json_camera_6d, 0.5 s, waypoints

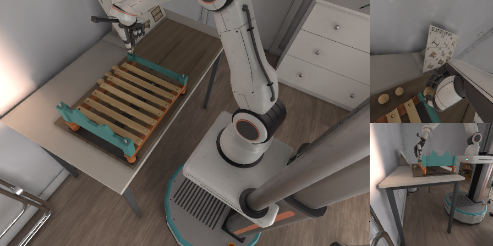R -260 -362 1008, -9 54 84, -9 -84 53, 23, tips 20 43 176, 34 86 178, 8 88 178, -14 61 79, -31 59 72. Base. Camera 1617, 8 -53 -84
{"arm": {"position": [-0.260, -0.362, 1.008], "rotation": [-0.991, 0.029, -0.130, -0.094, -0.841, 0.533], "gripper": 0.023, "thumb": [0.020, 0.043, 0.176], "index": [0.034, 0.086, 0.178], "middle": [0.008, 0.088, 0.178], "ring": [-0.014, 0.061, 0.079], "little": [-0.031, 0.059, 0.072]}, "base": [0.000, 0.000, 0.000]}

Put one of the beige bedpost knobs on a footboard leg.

{"arm": {"position": [-0.260, -0.364, 1.010], "rotation": [-0.708, -0.627, 0.327, 0.701, -0.564, 0.437], "gripper": 0.008, "thumb": [0.022, 0.059, 0.172], "index": [0.033, 0.079, 0.176], "middle": [0.008, 0.082, 0.175], "ring": [-0.014, 0.060, 0.079], "little": [-0.030, 0.059, 0.073]}, "base": [0.000, 0.000, 0.000]}
